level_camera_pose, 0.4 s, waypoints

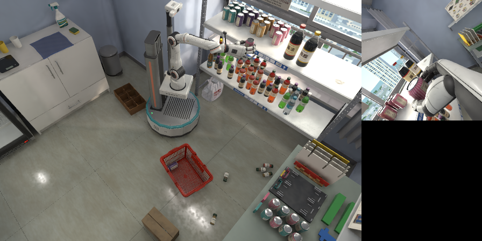R 544 1111 1548, 73 17 66, 67 1 -75, 58, tips 22 26 177, 34 105 178, 9 106 178, -14 61 80, -31 59 72. Base. Camera 2333, 0 81 59, 100 -1 0
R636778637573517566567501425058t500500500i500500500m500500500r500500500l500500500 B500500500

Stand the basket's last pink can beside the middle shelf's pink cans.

R636778637574517566567501425044t503531494i498484497m499483495l501500500 B539563507
